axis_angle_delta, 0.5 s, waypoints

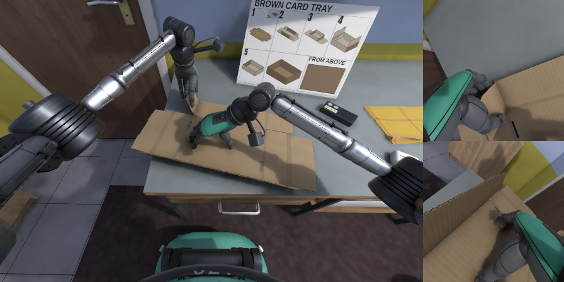R 436 -2 796, 1 3 -100, 4 100 3, 96, tips 15 -13 123, 21 106 124, 4 106 125, -13 107 121, -28 104 102. L 607 69 829, -50 1 -87, -87 1 50, 43, tips 16 -21 124, 19 -82 125, 4 -76 125, -13 -76 122, -28 -78 110. Base. Head 0 44. Camera 167 0 1217, 56 0 -83, 0 -100 0

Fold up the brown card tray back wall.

right position: 0.0 0.0 -0.4; rotation: -0.64 0.77 -0.01 0.3; gripper: 8.8; thumb: -0.2 0.8 0.2; index: 0.0 0.1 0.0; middle: 0.0 0.0 0.0; ring: 0.0 -0.1 0.0; little: 0.0 0.0 0.1
left position: -0.6 -3.7 0.9; rotation: -0.07 -0.98 -0.17 0.5; gripper: 1.3; thumb: 0.1 -2.7 -0.7; index: 0.2 1.4 -0.2; middle: 0.0 0.7 -0.2; ring: 0.0 0.2 0.0; little: 0.0 0.2 0.0
base: 0.0 0.0 0.0
